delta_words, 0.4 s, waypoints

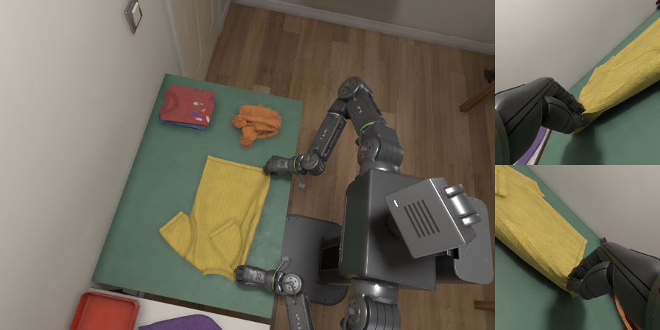R 160 1119 396, -25 97 5, -95 -26 19, 0, tips 13 32 104, 19 43 106, 7 42 106, -10 38 103, -23 39 92. L 48 1130 33, -52 85 10, 83 53 -16, 0, tips 13 -30 105, 18 -42 106, 5 -43 106, -11 -38 103, -23 -40 92. Base. Camera 1155, 6 93 36, 100 -7 0

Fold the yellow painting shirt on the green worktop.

R left 14 up 6 away 3 tipnear 1 tipright 7t505535479i497479489m497490494r500500500l500501500 L right 1 down 1t505462478i497521489m499513493r500500500l500500500
